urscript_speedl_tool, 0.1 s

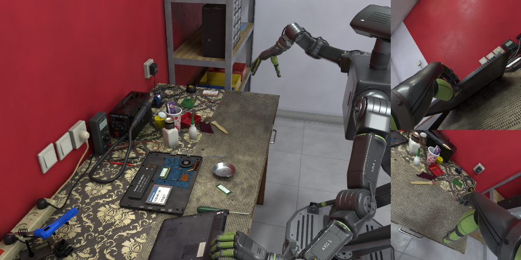R 312 661 1584, 0 100 0, -96 0 29, 96, tips 15 -12 123, 21 106 124, 4 106 125, -13 107 122, -28 104 102. L 38 789 681, -86 45 25, 40 89 -21, 2, tips 15 -38 123, 21 -56 124, 4 -55 123, -12 -53 121, -27 -56 109. Camera 880, -1 52 86, 100 2 0

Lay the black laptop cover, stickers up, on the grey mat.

speedl(in_tool([0.000, 0.000, 0.000, 0.00, 0.00, 0.00]), a=5) # right
rq_move(0) # right
set_thumb([0.000, 0.000, 0.000]) # right
set_index([0.000, 0.000, 0.000]) # right
set_middle([0.000, 0.000, 0.000]) # right
set_ring([0.000, 0.000, 0.000]) # right
set_little([0.000, 0.000, 0.000]) # right
speedl(in_tool([0.008, 0.070, 0.010, -0.32, 0.01, -0.08]), a=5) # left
rq_move(254) # left
set_thumb([0.006, -0.012, 0.005]) # left
set_index([0.001, -0.011, 0.011]) # left
set_middle([0.000, -0.005, 0.011]) # left
set_ring([0.000, 0.000, 0.000]) # left
set_little([0.000, 0.000, 0.000]) # left
